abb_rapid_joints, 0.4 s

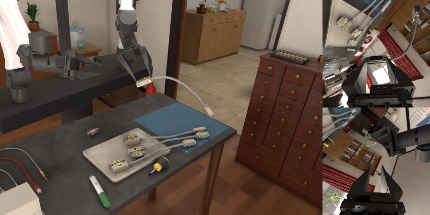R joints -4 -16 153 -46 50 62, 406 -183 290, 80 59 -1, -27 38 89, 29. L joints 45 26 81 20 104 -22, 493 -46 248, 73 -37 -58, 66 61 44, 54. Camera 1087 -762 617, -51 73 -46, 79 60 8
T_ROB_R: MoveAbsJ [-3.8,-15.8,152.7,-45.8,49.7,61.6], vmax, fine, tool0;
T_ROB_R: g_MoveTo 29.1;
T_ROB_L: MoveAbsJ [44.7,25.9,81.1,19.8,104.4,-22.0], vmax, fine, tool0;
T_ROB_L: g_MoveTo 54.0;

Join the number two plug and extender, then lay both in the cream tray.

T_ROB_R: MoveAbsJ [-12.7,-12.2,149.5,-46.1,50.8,61.6], vmax, fine, tool0;
T_ROB_R: g_MoveTo 29.0;
T_ROB_L: MoveAbsJ [50.3,48.4,64.8,16.2,120.2,-11.3], vmax, fine, tool0;
T_ROB_L: g_MoveTo 44.0;
